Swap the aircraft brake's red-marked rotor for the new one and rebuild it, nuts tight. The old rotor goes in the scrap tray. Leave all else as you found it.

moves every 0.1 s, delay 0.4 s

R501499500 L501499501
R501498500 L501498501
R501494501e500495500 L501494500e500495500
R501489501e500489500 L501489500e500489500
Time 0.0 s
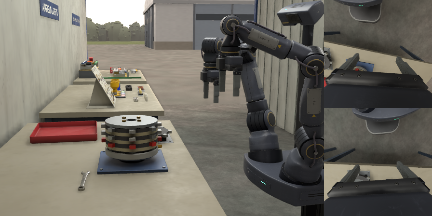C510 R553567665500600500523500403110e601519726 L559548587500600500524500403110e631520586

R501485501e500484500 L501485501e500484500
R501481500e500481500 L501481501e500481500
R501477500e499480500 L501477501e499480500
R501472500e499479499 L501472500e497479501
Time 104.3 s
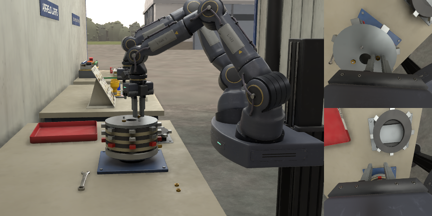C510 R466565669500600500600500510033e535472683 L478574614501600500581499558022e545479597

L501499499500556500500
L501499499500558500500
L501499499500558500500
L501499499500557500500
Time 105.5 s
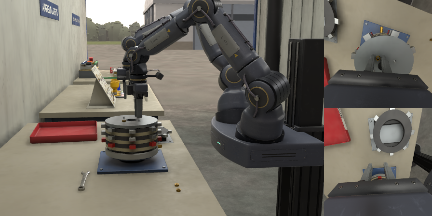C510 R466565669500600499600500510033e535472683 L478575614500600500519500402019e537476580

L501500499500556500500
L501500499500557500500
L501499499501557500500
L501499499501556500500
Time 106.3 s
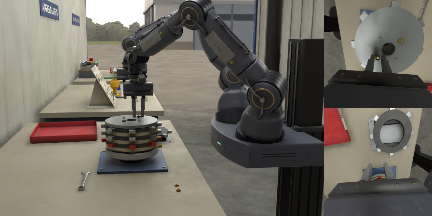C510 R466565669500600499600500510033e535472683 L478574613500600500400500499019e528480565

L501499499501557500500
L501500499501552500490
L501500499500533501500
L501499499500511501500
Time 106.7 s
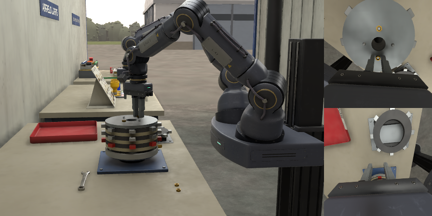C510 R466565669500600499600500510033e535472683 L478575614500600499434501575019e524483559

L501499500500502500500
L501499499500500500495
hold
L501499499500496500500
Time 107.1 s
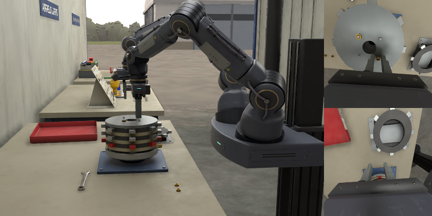C510 R466565669500600500600500510033e535472683 L478575613500600500490500599014e521486555

L501499499500475500504
L501499499500454500500
L501499499500444500500
L501499499500443500500
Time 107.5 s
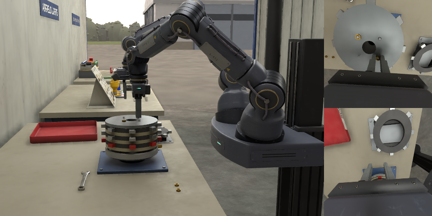C510 R466565669500600500600500510033e535472683 L478575614500600500489500599012e521486555

L501499499500444500500
L501499499500443500500
L501499499500444500500
L501498499499443500500
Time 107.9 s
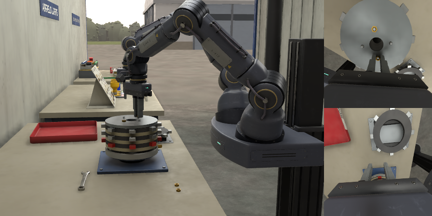C510 R466565669500600500600500510033e535472683 L478575613500600500429500570012e523484558

L501498499499442500500e511494519
L501498500500442500500
L501498499500442501500
L501498499500443501500
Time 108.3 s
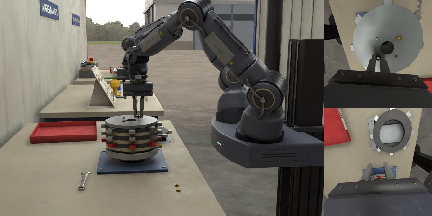C510 R466565669500600500600500510033e535472683 L478575613500600500400500492012e527480564

L501498499500444500500
L501498499500443500500
L501498499500443500500
L501498499500442500500
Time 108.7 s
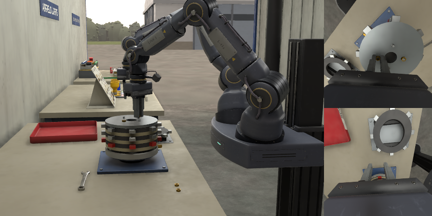C510 R466565669500600500600500510033e535472683 L478574613500600500443500418012e532478571

L501498499500444500500
L501498499499443500500
L501498499499444500500
L501498499500444501500
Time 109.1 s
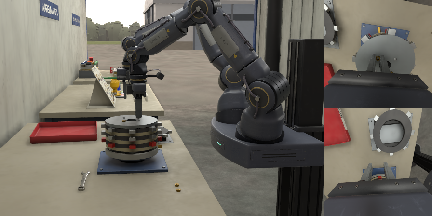C510 R466565669500600500600500510033e535472683 L478574614501600500527500404012e536476578

L501498499500443501500
L501498499500443500500
L501499499500444500500
L501500499500448500500
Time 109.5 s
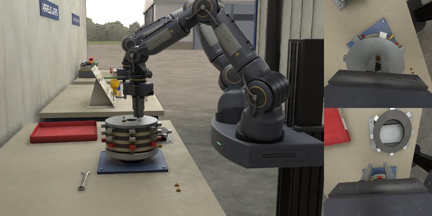C510 R466565669500600500600500510033e535472683 L478574614501600500591499458012e540477586

L502500499500467500500
L502499499500489500500
hold
hold
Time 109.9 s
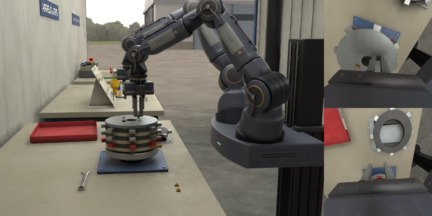C510 R466565669500600500600500510033e535472683 L478574614500600500591500542012e544478594

L501494499
L502489497500502500500e504497500
L509488486500512500500
L517492473500524500500
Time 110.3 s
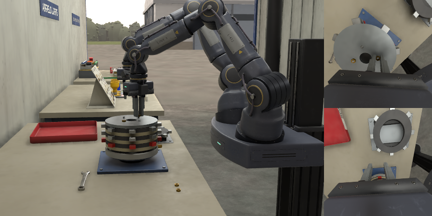C510 R466565669500600500600500510033e535472683 L478574614500600500581500559012e546479597

L522495463500534500500
L525498458500539500500
L527499455500541500500
L527499456500541500500
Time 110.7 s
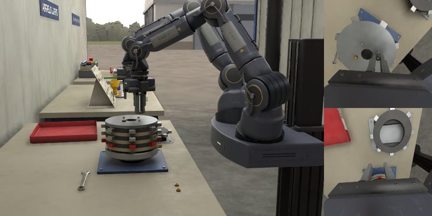C510 R466565669500600499600500510033e535472683 L480570610500600500588500548012e548477595

L526499457499540500500
L527500455499541500500
L527501456500542500500
L526504458500542500500
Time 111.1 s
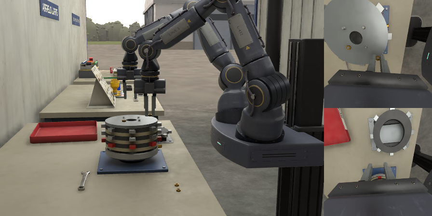C510 R466565669500600499600500510033e535472683 L491569591500600501600500491012e553467578

L524513460499544500500
L521524464499546499500
L516535473499545499500
L511543483500540500500
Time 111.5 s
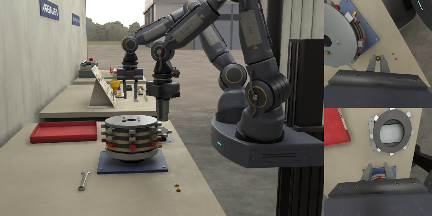C510 R466565669500600499600500510033e535472683 L502570572499600501575501434012e559461558

L506546492500534500500
L503547497500529501500
L502550500500528501500
L501547500500525500500
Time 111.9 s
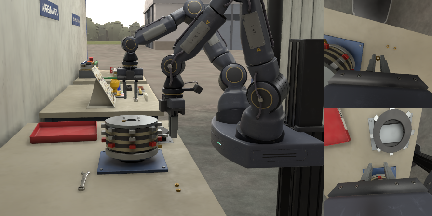C510 R466565669500600500600500510033e535472683 L510583558500600500517500401012e558462546

L501538500500517500500
L501528500500510501500
L501518500
L501511499500501500500
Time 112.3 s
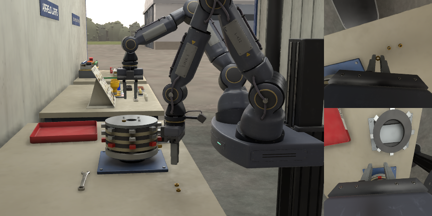C510 R466565669500600500600500510033e535472683 L511605557500600500472500404012e539471548

L500505499
hold
hold
hold
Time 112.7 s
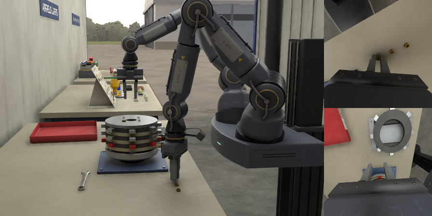C510 R466565669500600500600500510033e535472683 L511616557500600500459500409012e527480551

hold
L501499500
L501499501
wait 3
L501500500500500500510
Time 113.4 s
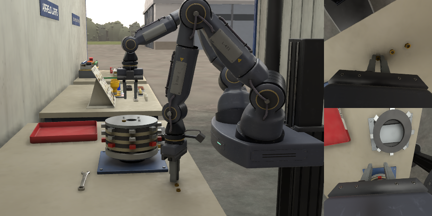C510 R466565669500600500600500510033e535472683 L511617557500600500459500409012e525482551

L501500500500500500509
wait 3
L501499499
L501493499500501500500
L501483500500504500500
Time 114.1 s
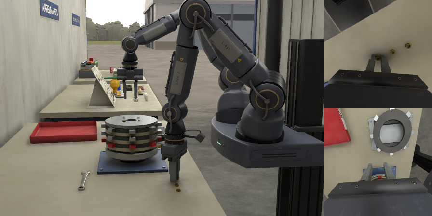C510 R466565669500600500600500510033e535472683 L511617557500600500459500409022e525482551

L501471500500512500500
L501459500500524500500
L501451499500533500500
L501448499500535500500
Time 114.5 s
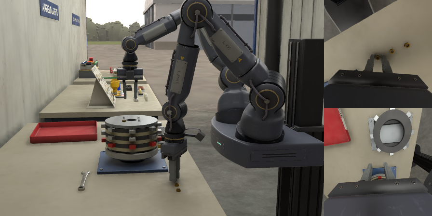C510 R466565669500600500600500510033e535472683 L511615557500600500458500409021e526481551

L498449502500537500500
L494448506500542500500
L486453512500547500500
L477461521500550499500
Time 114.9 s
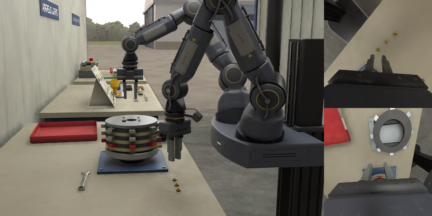C510 R466565669500600500600500510033e535472683 L511596557500600500427500432021e542470541

L469473529500550499500
L464486533500546500500
L462494535501543500500
L461498536501541500500
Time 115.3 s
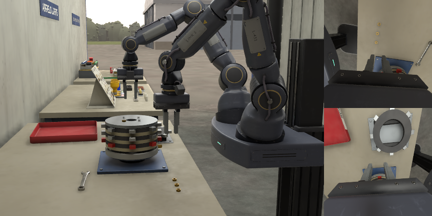C510 R466565669500600500600500510033e535472683 L506575561499600500400499492021e558465532

L462500535500539500500
L462500535500539501500
L463500534501538501500e465524521
L464500533501537500500
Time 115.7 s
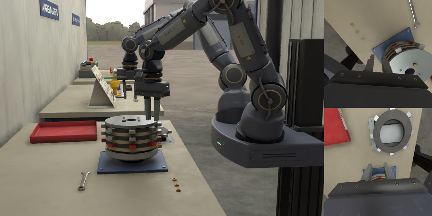C510 R466565669500600500600500510033e535472683 L490569576501600500418500557021e546469535

L471503526500530501500
L482510516500519501500
L492514508500510501500
L498512502
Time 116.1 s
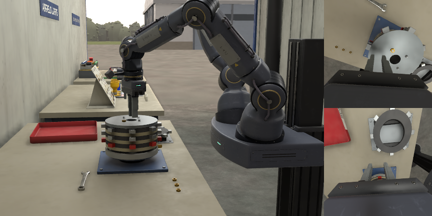C510 R466565669500600500600500510033e535472683 L473569592501600500465500594021e529479543

L501508500501500501488
hold
L501500499500500500500
hold
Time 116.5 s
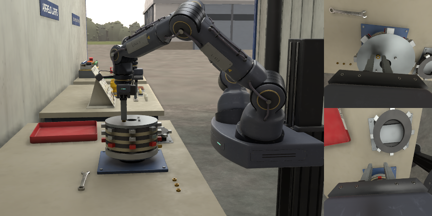C510 R466565669500600500600500510033e535472683 L465574598500600500490501599021e520487549

hold
L501499500500500500495
hold
L501499500500500500504
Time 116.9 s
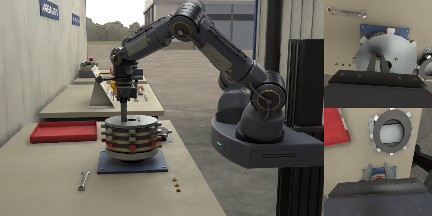C510 R466565669500600500600500510033e535472683 L465575598500600500490500599013e520488549

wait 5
L501499500500476501500
L501499500500451501500
L501499500500443500500
L501499500500443500500
L501499500500443500500
L501499500500444500500
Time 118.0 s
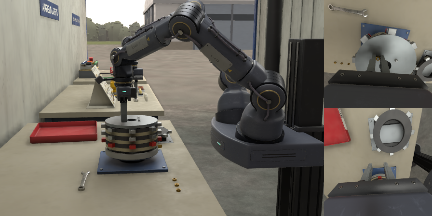C510 R466565669500600500600500510033e535472683 L465575598500600500475500597012e520488550

L501499500500443500500
L501499500500442501500
L501499500500443501500
L501499500500444500500
